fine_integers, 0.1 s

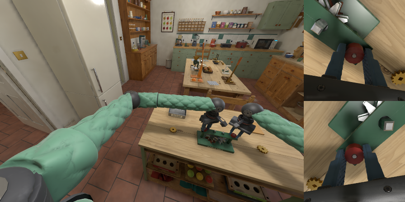R 713 -360 921, 0 0 -100, 53 85 0, 28. L 710 -185 920, 0 0 -100, -48 88 0, 28. Base. Camera 148 21 1500, 77 25 -58, 31 -95 -1
71272,-36000,92058,-8738,-30162,-2,2800,70957,-18495,92006,7733,-30425,12,2799,0,0,0

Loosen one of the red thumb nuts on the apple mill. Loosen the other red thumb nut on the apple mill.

71340,-36008,92076,-2672,-31279,-12,0,71032,-18500,92045,13504,-28338,-10,0,0,4,3
